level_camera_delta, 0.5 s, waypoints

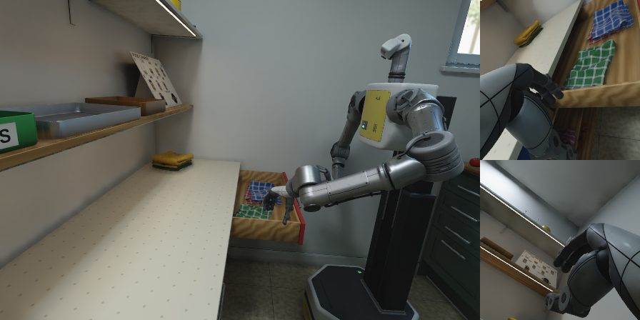R 417 443 1389, -100 7 4, -7 -100 0, 42, tips 14 22 134, 25 80 135, 7 79 135, -11 80 132. L 176 453 926, -8 99 11, 53 14 -84, 78, tips 11 -4 134, 25 -98 135, 7 -98 135, -11 -99 131. Base. Camera 1313, 2 26 97, 100 -7 0

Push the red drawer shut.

R500509500500500500499t500501500i500499500r500500500 L500509500500500500501t500500500i500500500m500500500r500500500 B500500500
